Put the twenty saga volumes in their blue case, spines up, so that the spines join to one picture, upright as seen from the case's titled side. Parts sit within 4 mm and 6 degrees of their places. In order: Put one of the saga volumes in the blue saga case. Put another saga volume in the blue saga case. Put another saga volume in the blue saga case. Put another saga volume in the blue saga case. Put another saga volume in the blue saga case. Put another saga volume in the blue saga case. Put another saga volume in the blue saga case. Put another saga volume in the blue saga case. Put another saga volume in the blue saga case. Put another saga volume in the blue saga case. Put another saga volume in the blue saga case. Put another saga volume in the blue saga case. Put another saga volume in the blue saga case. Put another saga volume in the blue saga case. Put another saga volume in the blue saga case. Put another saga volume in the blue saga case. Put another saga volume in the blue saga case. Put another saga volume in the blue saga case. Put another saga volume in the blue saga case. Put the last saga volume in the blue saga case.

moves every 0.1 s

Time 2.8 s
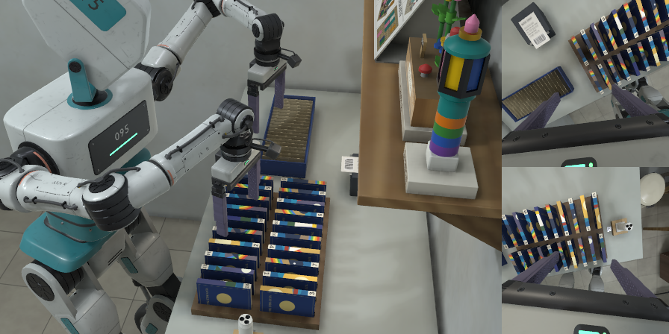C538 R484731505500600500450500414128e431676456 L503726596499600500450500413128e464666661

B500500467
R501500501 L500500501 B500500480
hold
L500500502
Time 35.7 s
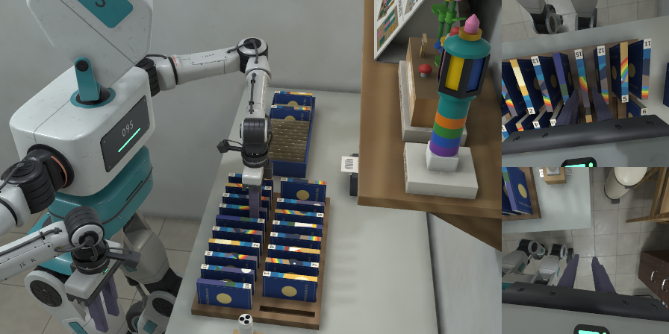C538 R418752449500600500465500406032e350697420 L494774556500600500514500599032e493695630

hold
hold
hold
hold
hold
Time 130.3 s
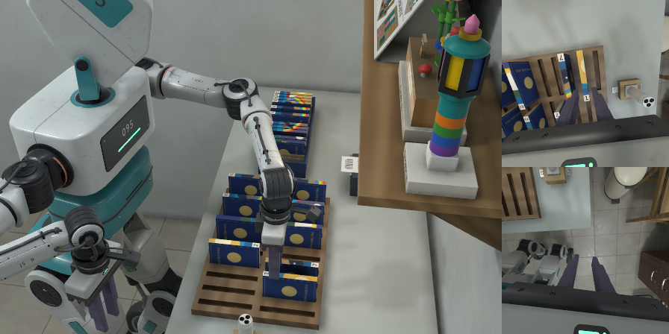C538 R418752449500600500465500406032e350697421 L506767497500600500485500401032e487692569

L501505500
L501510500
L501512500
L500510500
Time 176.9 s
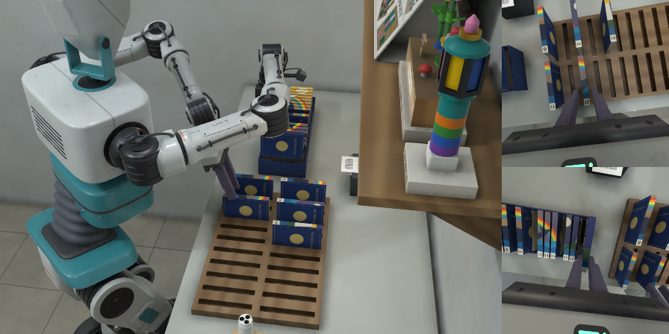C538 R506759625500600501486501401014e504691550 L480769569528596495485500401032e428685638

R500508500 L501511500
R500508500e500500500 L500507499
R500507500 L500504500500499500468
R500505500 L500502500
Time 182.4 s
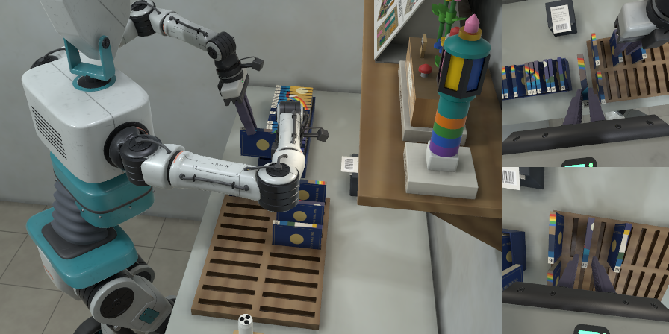C538 R516767564501600500485500401032e507695489 L493741608529596495486499401014e415678656

L520500558
L520500558
L520499558e496507507
L520499558e499504503
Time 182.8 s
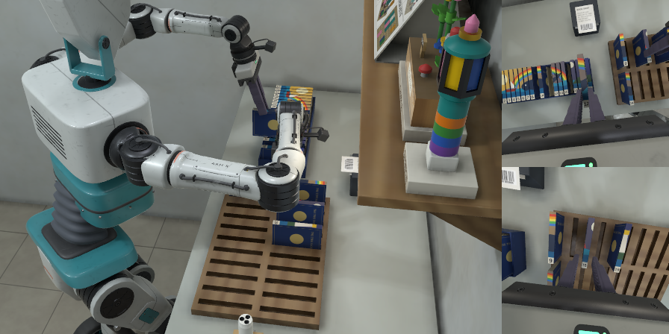C538 R517767564500600500485500401032e507695489 L502741633528596495486499401014e412682662

L520499557e503505499
L519500555e507506495
L519500551
L515500541
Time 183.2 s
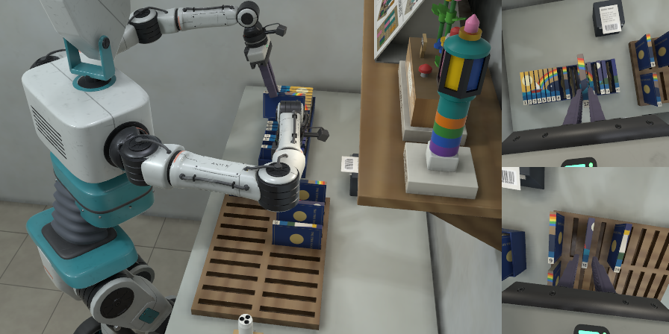C538 R517767564500600500485500401032e507695489 L510741657528596495486499401014e415685659

L511503529
L507511517
L503519507501500500500
L501526502
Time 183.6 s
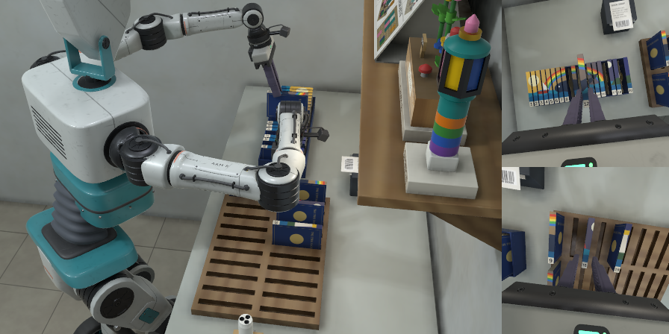C538 R517767564500600500485500401032e507695489 L512747663528596495485500401014e419689656

L501528500
L500523499
L500514500
R500500499 L500506500
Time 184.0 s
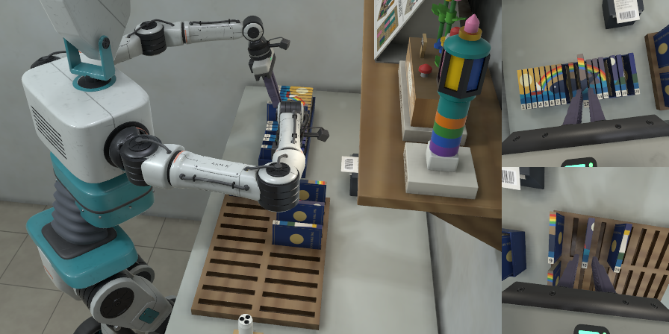C538 R517767564500600500485500401032e507695489 L512756663528596496486500401014e418694657

hold
hold
hold
R500506500 L500499499
R500511500
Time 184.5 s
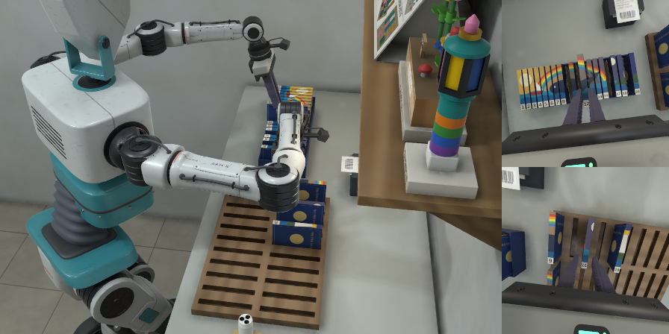C538 R517768564500600500485500401032e507695489 L512756663528596496486500401014e418694657

R500512500 L501501499
R500510500 L501502499
R500507500 L500503498
R500504500500500500468 L500504499
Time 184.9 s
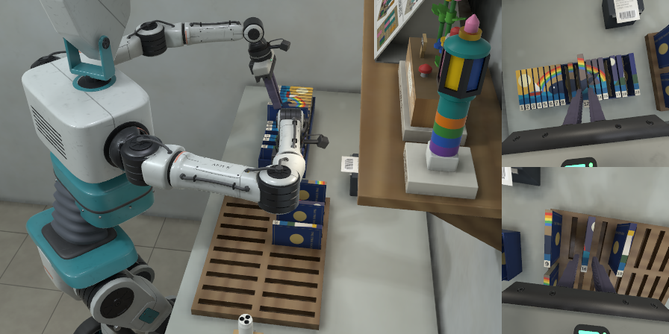C538 R517772564500600500485500401032e507697489 L512757662528596496485500401014e418694657

L500506500
L500507500
L500507500
L500507500
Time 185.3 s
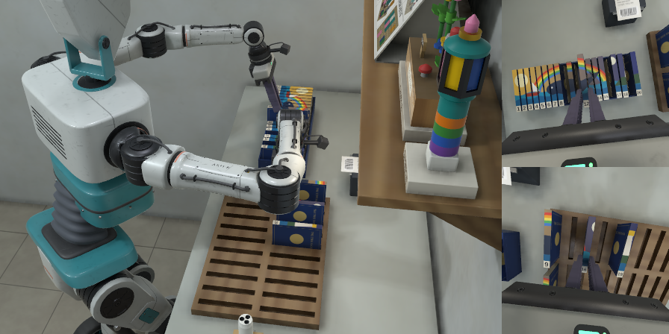C538 R517772564500600500485500401014e507697489 L512760662528596495485500401014e418696657

L500505500
L499504500
hold
hold
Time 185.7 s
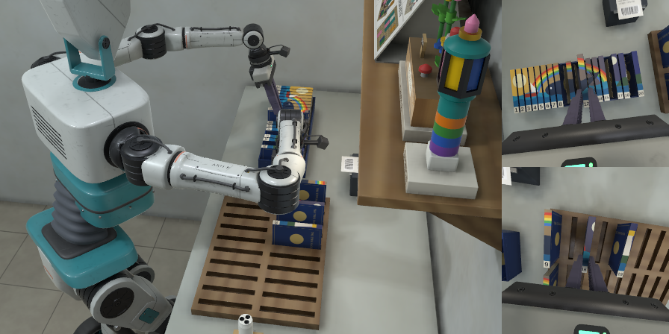C538 R517772564500600500485500401014e507697489 L512762662529596495486500401014e418697657

hold
L499506500
L500512500e502503498
L500515500e503505497
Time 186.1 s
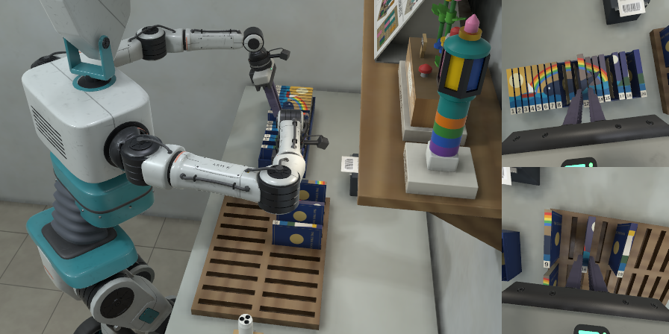C538 R517772564500600500485500401014e507697489 L513765662529596495486500401014e418698657

L500513500e503506497
L500509500e502504498
L500504500500500500510
L500502499500500500509
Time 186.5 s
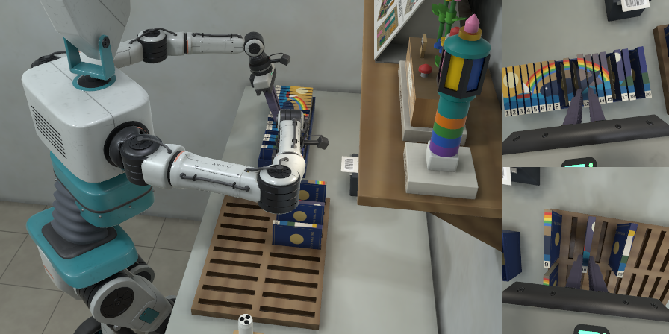C538 R517772564500600500485500401014e507697489 L513768662529596495486499401014e419700656

hold
hold
hold
hold
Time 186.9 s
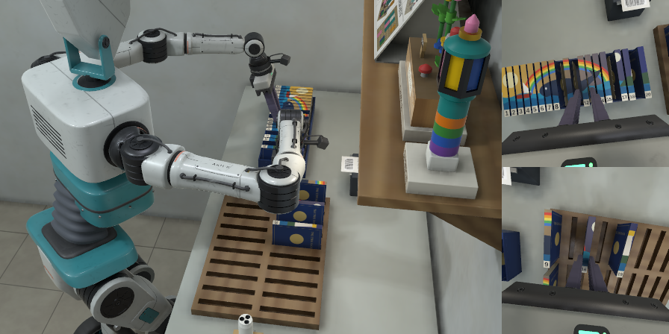C538 R517772564500600500485500401014e507697489 L513769662528596495486500401023e419700656

L500498499
L498491495
R500498500 L495483489500500500509
R500490500 L490479478
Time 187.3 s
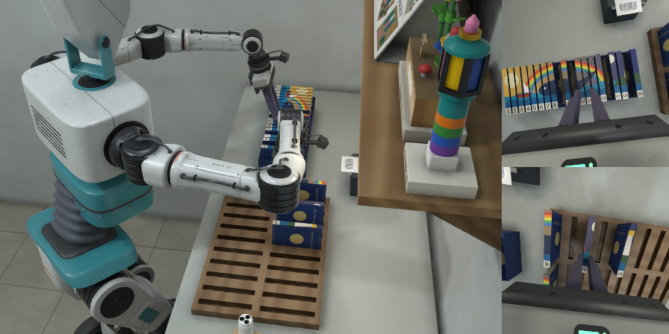C538 R517772564500600500485500401014e507697489 L511764658529596496486500401023e417698658

R501479500 L485481466
R500461500 L480489455e488486513
R500447501 L477496448e489488510
R499444507 L476500445e494491505
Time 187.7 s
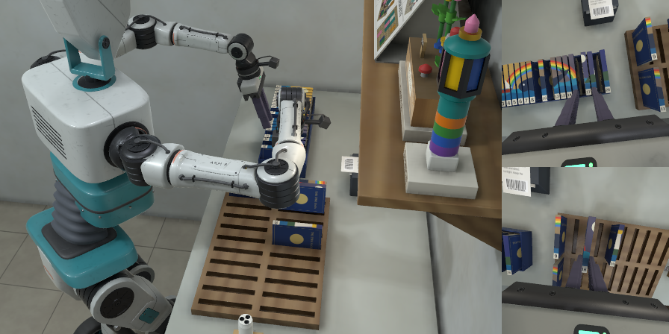C538 R517754564500600500485500401014e507692489 L503759638529596496486500401032e412692664

R498451517 L476501444e499492500
R497467531 L476502444e503493496
R496484544 L476503444e506495493
R495494557 L476506445e510496489
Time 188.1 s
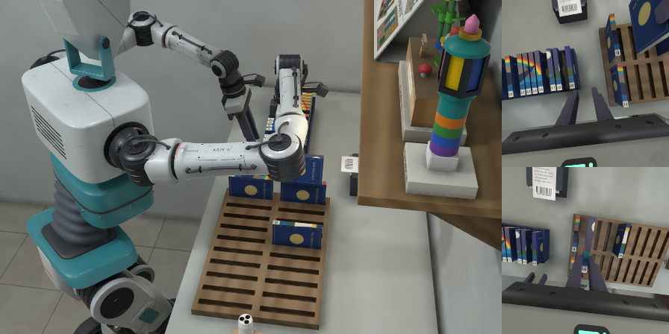C538 R515741579500600499485499401014e509686503 L492760614529596496486500401032e413689663

R494499565 L477509446e512497486
R493501568e497491565 L479512452
R493501569 L483512460
R494499569 L488508472
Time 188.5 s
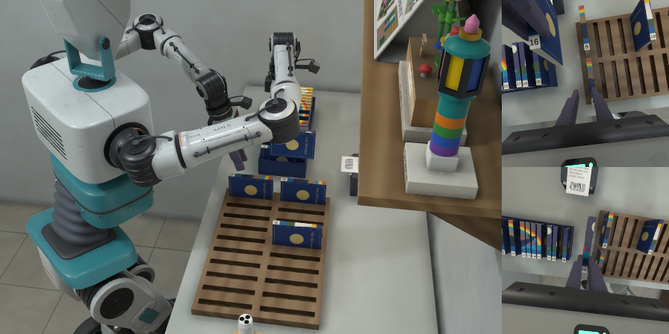C538 R512741609499600499485499401014e508682531 L484765595529596496486500401032e418688656

R494500568 L493505483
R495501563 L496503492
R496501557
R497501547
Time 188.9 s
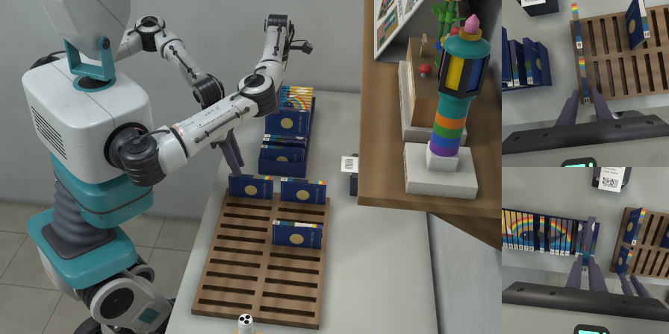C538 R509741635499600499485499401014e496683560 L483766592529596496486500401032e420689654

R497503538
R499509525
R501517512
R503524503
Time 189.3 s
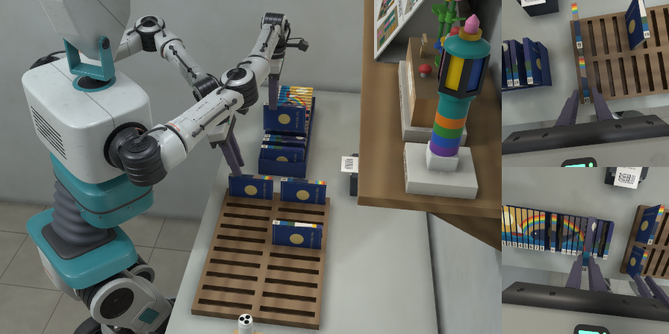C538 R508747644500600500485500401014e485686573 L483766592529596496486500401032e420689654

R502529500
R501525500e505510498
R500517500e503505498
R500508500
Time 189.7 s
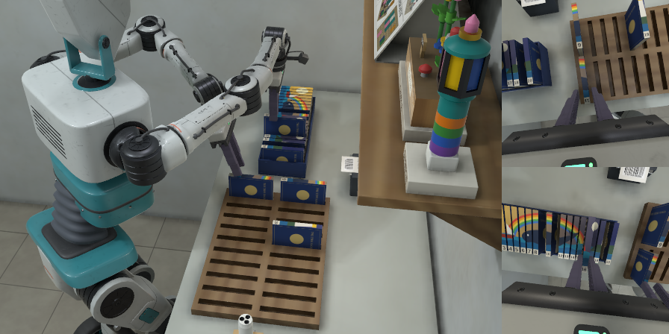C538 R508756644500600500485500401014e487691572 L483766592529596496486500401032e420689654

hold
hold
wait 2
R500502499 L500506499500501500500
R500505499500499500500 L501511499
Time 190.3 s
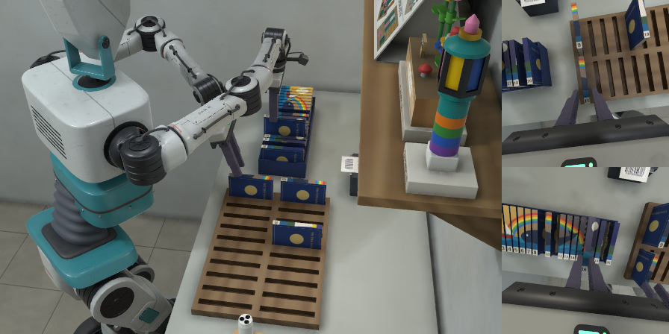C538 R508757644500600500485500401014e488691572 L483767591528596496485500401032e420689654

R500507500 L501513499
R500508500 L500511500
R500508500 L499508500
R501508500 L500504500500500500468
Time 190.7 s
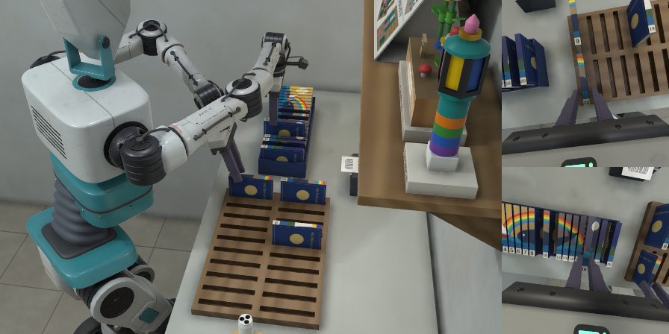C538 R508760644500600500486500401014e488693571 L483772591528596495485500401032e420692654

R500506500
R499504500
hold
hold
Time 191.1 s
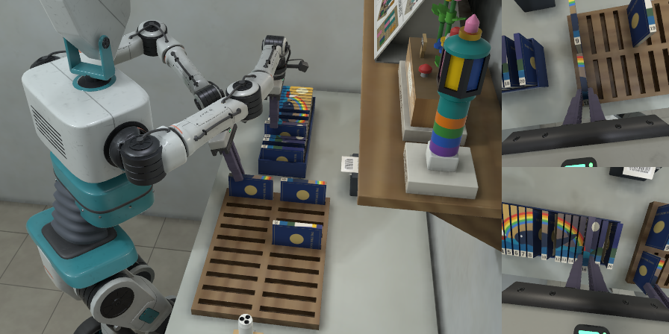C538 R509762644501600500486500401014e488694571 L483772591528596495485500401014e420692654

hold
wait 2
R499506500
R499512500
R500515500
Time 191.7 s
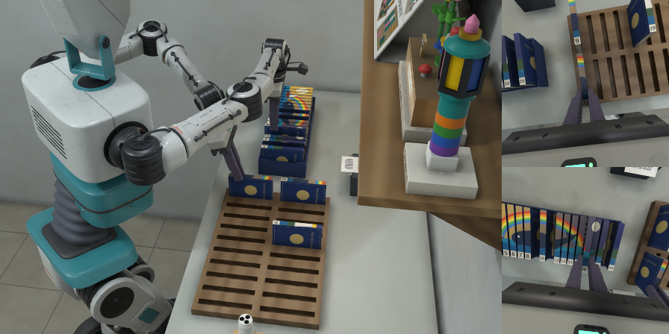C538 R509765644501600500486500401014e488695571 L483772591528596495485500401014e420692654

R500515500
R500511500
R500506500500500500510
R500502500500500500509
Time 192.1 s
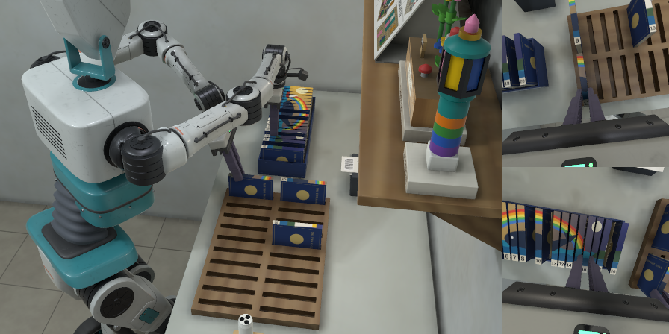C538 R509769644500600500486500401014e488698572 L483772591528596495485500401014e420692654

hold
hold
hold
hold
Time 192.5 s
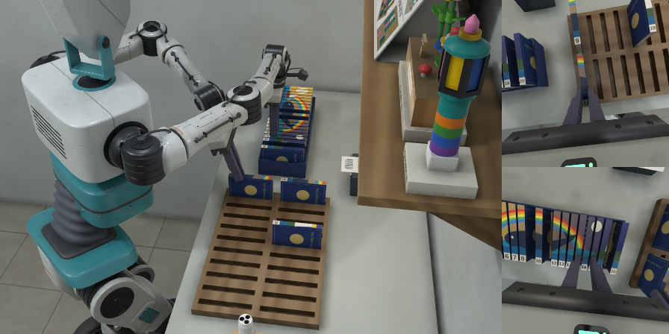C538 R509769644500600500486500401023e488698572 L483772591528596495485500401014e420692654

L500498500
L500491500
R501499499 L500479500
R504491495500498500500 L500461500
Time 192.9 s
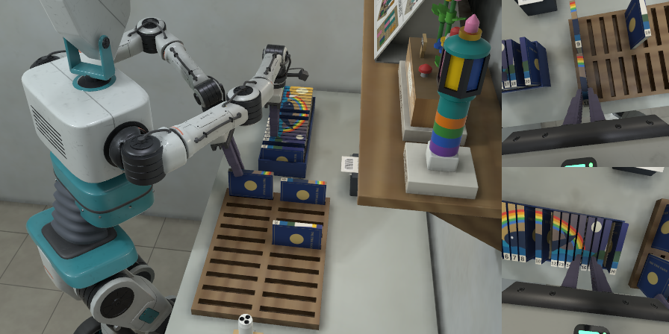C538 R509769643500600500486500401023e488698571 L483766591528596495485500401014e420690654

R510479490500494500509 L500447501e494471501
R520461480500487500500 L503444507
R529448470500482500500e520472474 L506450515
R538449460500477500500e522471468 L512467529
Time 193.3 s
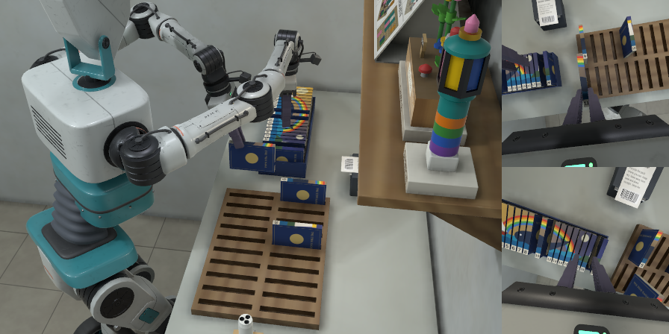C538 R519751633501600500508500400032e495690563 L485743596528596495485500401014e417679655

R543460455499473501500e518480466 L517483542
R546477453499472501500e517490467 L522494554
R545491453500472500500e517495468 L525499561
R540498458500475500500 L526500565
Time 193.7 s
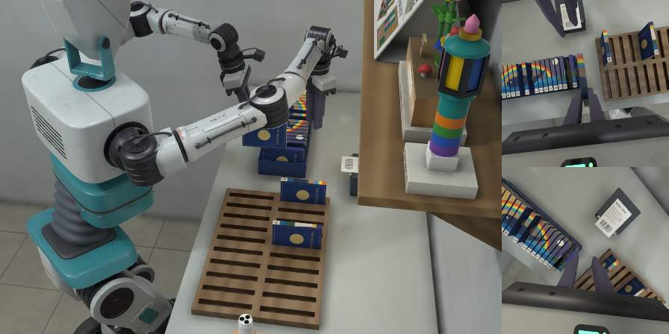C538 R539742613500600501547501412032e503684548 L494741620528596495485499401014e411681662

R533500465499479500500 L525500565501499499500
R523500476499485500500 L525500565e499506503
R514500485499491499500 L525500564e503505498
R507500494 L524499559e511504491
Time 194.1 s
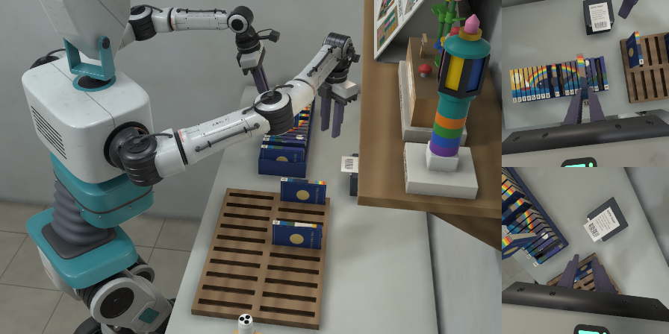C538 R548742604500600500564500423032e506684542 L505741648528596495485499401014e411684663

R502501498500499500500 L522499553
L519501544
R500500500 L515502535
L510508522
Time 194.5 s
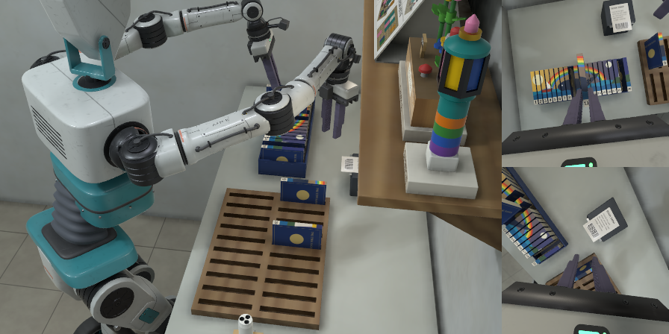C538 R548742604500600500564500423032e506685542 L512742666528596495485499401014e419687655

L505516510
L503524503500500500500
L502529500
L501526499
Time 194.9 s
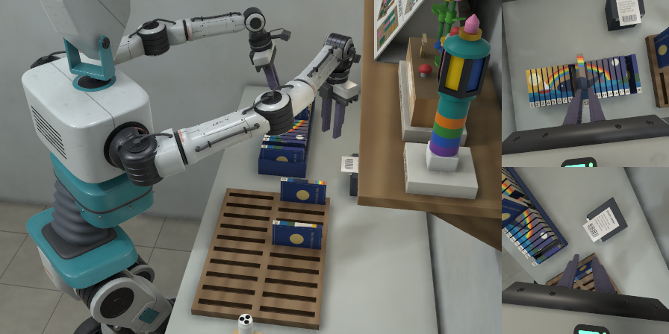C538 R548742604500600500564500423032e506685542 L513753667528596495485499401014e421692653

L500517500
L500507500
L500502499
hold
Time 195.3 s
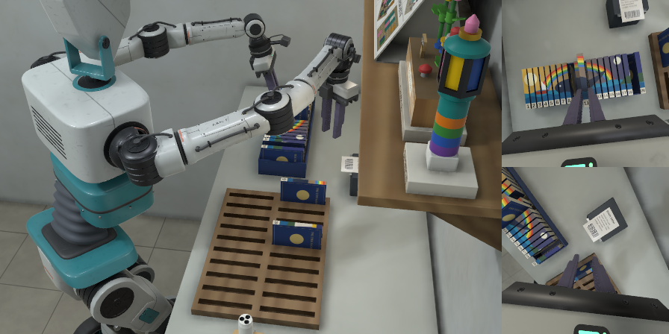C538 R548742604500600500564500423032e506685542 L512756667528596495485499401014e420695654

L500500500
hold
L500501500
L500503499500500499500
L500506499
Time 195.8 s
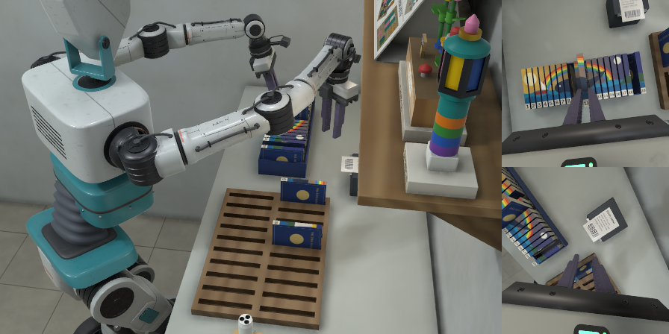C538 R548742604500600500564500423032e506685542 L512757667528596495485499401014e420695655

L500508500
L500508500
L501508500
L500506500
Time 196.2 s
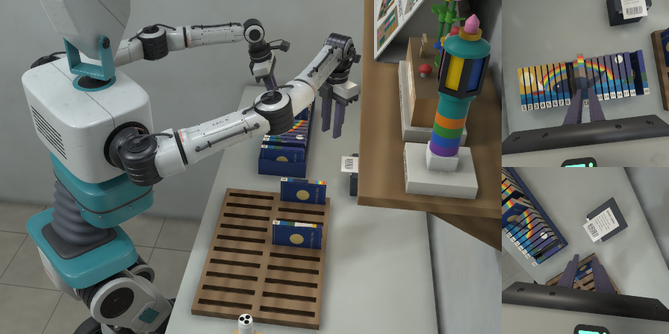C538 R548742604500600500564500423032e506685542 L513760667529596495485499401014e420697655

L500504500
L499503501
hold
hold
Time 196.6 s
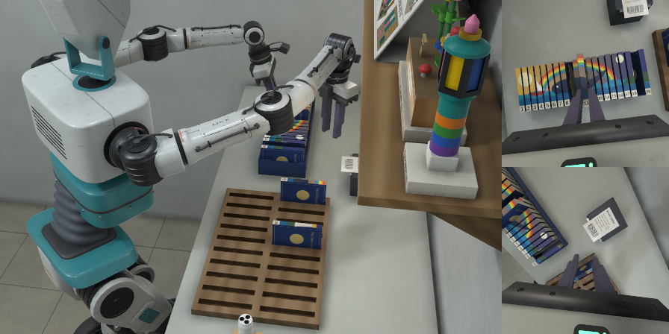C538 R548742604500600500564500423032e506685542 L513762667529595494485499401014e419698656

R497500494500502500500 L500505500
R492500487500505500500 L500511500
R486499475500510500500 L500514500
R479499463500515500500 L500513500
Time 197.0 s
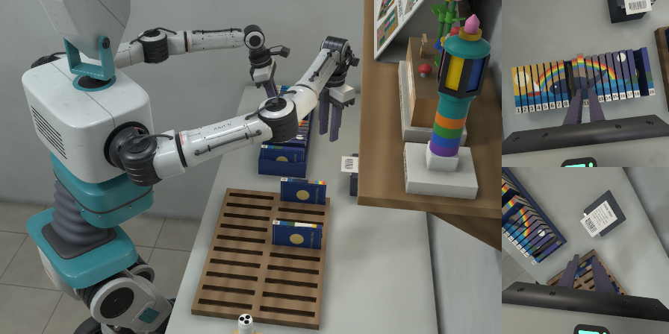C538 R545742598500600500557500418032e509685532 L513766667529596494485499401014e420700655

R473500451500519500500 L500509500
R469501444500521501500e501501431 L500505500501500500510
R467503441500522501500 L500502500501500500509
R466509441500523501500
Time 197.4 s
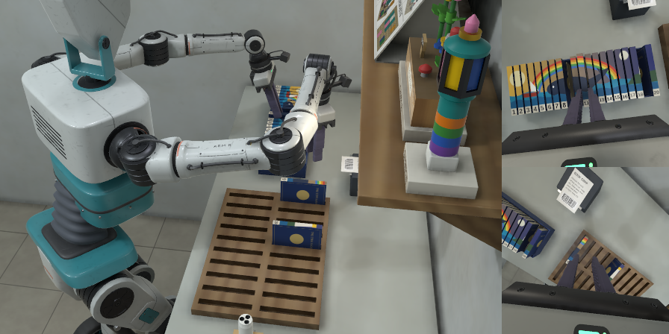C538 R532743575501600501530500405032e510686503 L513769667529596495485499401014e420702655

R466522441499523502500
R467535442499523502500 L500498500
R471543448499520501500 L501490495e498490502
R475544456500517501500 L502481487500500499518
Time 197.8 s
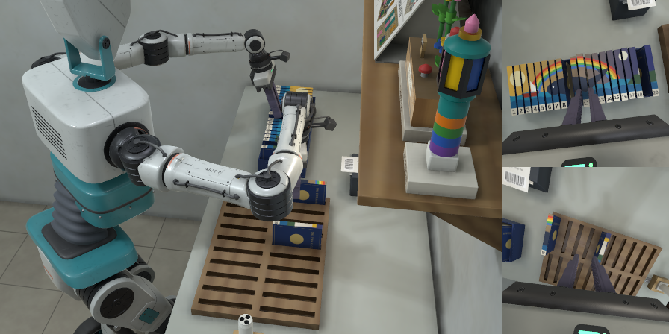C538 R519756551501600500498500400032e501693477 L513767666529596495485499401023e420700655

R482534469500512501500 L503478473499500497500
R490521482499507501500 L503481460499500496500
R496510492499503501500 L505489448499500495500
L506496440499500494500
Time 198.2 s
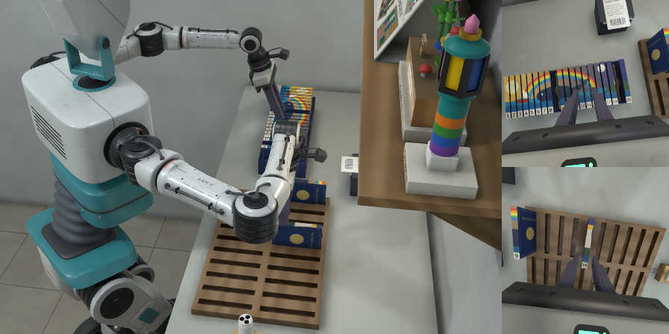C538 R513766541500600500485500401032e495697468 L515759650535594495486500401032e416696659

L506500436499500493500e500498499
L505500436499500493500e506495493
L505500436498500493500e509497489
L506502436498501493500e513499484
